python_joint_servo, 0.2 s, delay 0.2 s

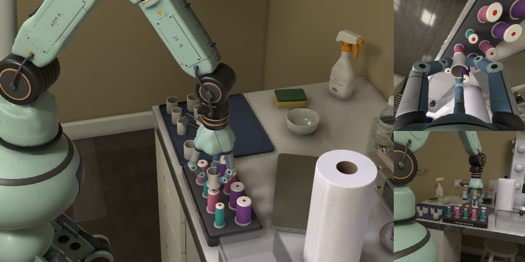R joints 28 23 114 6 35 -40, 373 -211 147, -1 0 -100, 99 12 -1, 28, tips 0 -22 146, 19 11 146, -19 11 146. Torso joints 271. Base. Camera 88 -1325 1101, 17 79 -58, 98 -22 0
arm.servo_j([0.493, 0.410, 1.994, 0.105, 0.619, -0.695])
arm.gripper.move(0.028)
arm.move_thumb(0.000, -0.022, 0.146)
arm.move_index(0.019, 0.011, 0.146)
arm.move_middle(-0.019, 0.011, 0.146)
torso.move(0.271)
base.move(0.000, 0.000, 0.000)

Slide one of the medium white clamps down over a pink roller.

arm.servo_j([0.490, 0.473, 1.999, 0.116, 0.551, -0.697])
arm.gripper.move(0.014)
arm.move_thumb(0.000, -0.014, 0.142)
arm.move_index(0.007, 0.004, 0.140)
arm.move_middle(-0.007, 0.004, 0.140)
